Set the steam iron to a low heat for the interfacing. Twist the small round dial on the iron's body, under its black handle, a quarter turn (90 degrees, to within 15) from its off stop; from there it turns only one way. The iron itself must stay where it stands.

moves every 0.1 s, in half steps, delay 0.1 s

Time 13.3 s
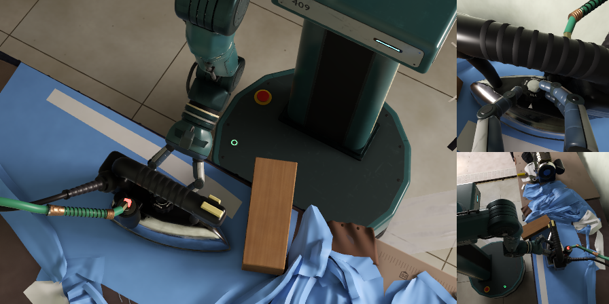C565 R481803365462546420408481533028t500477622i510515622m490525623e501720405

R502498502500504500500t500497500i500503500m500504500
R507494511500504500500t500496500i500505500m500505500
R512488521500508500500t500489500i500516501m500511500
R525478534500514500500t500481500i500524501m500518500
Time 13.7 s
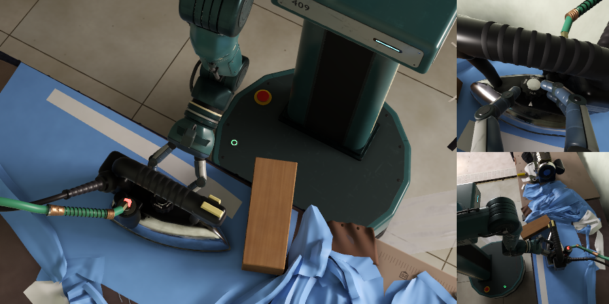C565 R482802367459546421409481537036t500474622i510519622m490528623e502719404

R536472543500520500500t500478500i500529501m500524500e569478492
R546466544500526500500t500472500i500531501m500528500
R552460543500530502500t500479500m500520499
R549462535500528502500t500487500
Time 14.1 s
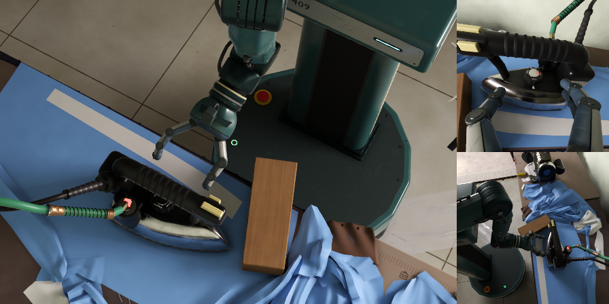C565 R490796376447546429416481550093t500447623i510552624m490556624e515715402

R540468524500522502500i500507499
R529478515500516500500t500497500e570482498
R517488510500510500500e547488492
R506494503500506500500
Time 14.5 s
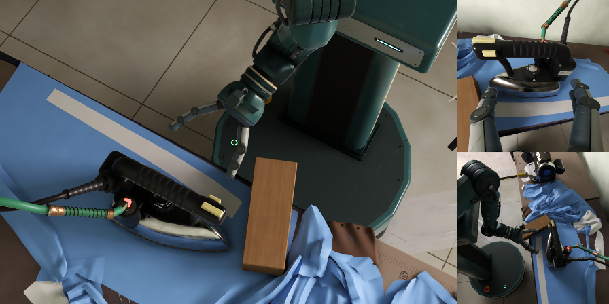C565 R497790380438546436423481561106t500438623i510562623m490562623e535709401

hold
R500500500
hold
hold
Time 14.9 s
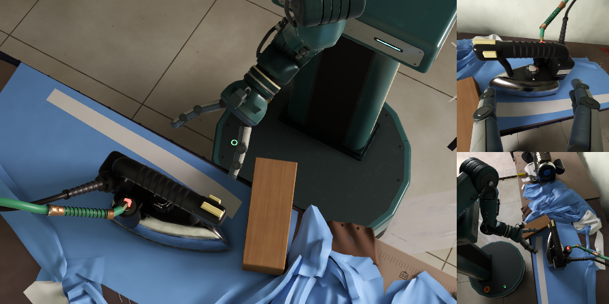C565 R498789381436546438425481563106t500436623i510563623m490562623e538708400

hold
hold
hold
hold
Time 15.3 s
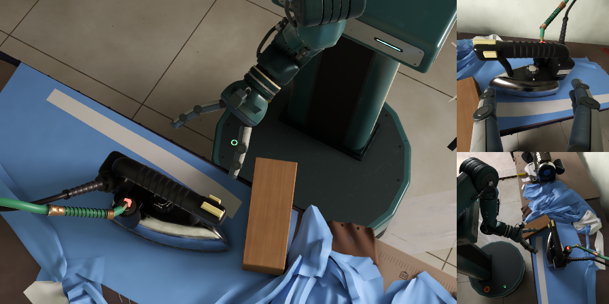C565 R498789380436546438425481563106t500436623i510563623m490562623e538708400

hold
hold
hold
hold
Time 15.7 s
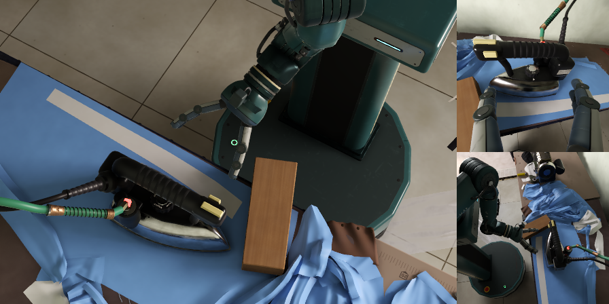C565 R498789380436546438425481563106t500436623i510563623m490562623e538708400

done
